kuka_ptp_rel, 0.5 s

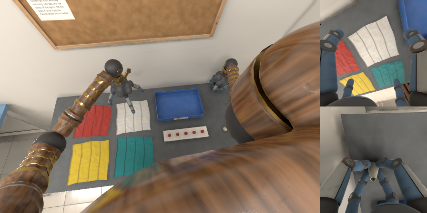R joints 79 35 -53 51 29 -76 -152, 466 -771 843, 1 0 -100, -39 92 0, 26, tips 0 -24 179, 22 0 179, 0 22 179, -23 -1 179. L joints 21 42 -78 97 42 -103 155, 586 -45 1067, 0 0 -100, 0 -100 0, 195, tips 0 110 179, 110 0 179, 0 -110 179, -110 0 179. Torso joints 637. Base. Head -28 64. Camera 92 -33 1860, 38 -20 -90, -46 -89 0

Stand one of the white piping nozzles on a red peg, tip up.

R: PTP_REL {A1 2.93, A2 -0.89, A3 -0.43, A4 7.51, A5 -1.12, A6 -5.82, A7 1.08}
R: GRIP(11.5)
R: SET_ring({ring_x 0.7, ring_y 1.1, ring_z -0.2})
